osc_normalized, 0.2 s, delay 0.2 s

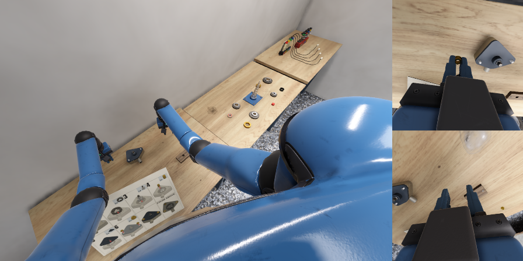R 634 -132 157, 0 0 -100, -25 -97 0, 37. L 640 239 119, 0 1 -100, 22 -97 -1, 12. Base. Head -28 55. Camera 94 -42 910, 51 -27 -82, -47 -88 0

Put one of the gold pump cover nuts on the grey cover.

[0.000, 0.000, 0.000, 0.000, 0.000, 0.000, 0.20, 0.005, 0.001, 0.000, 0.000, 0.000, 0.000, 1.00, 0.008, -0.016, -0.002, 0.000, 0.000]
